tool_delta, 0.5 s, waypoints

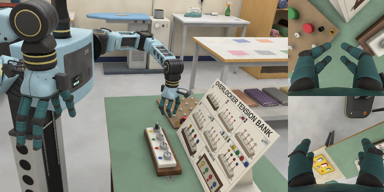R -191 312 482, 0 100 0, 28 0 96, 112, tips 19 -66 131, 19 66 131, -19 66 131, -19 -66 131. L 143 587 1052, 0 100 0, -57 0 -82, 21, tips 18 19 131, 19 -19 131, -19 -19 131, -19 19 131. Base. Camera 660, 2 44 90, 100 -5 0

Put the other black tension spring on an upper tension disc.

R500500500500500500500 L501460518500501475501t500500500i500500500m500500500r500500500 B500500500
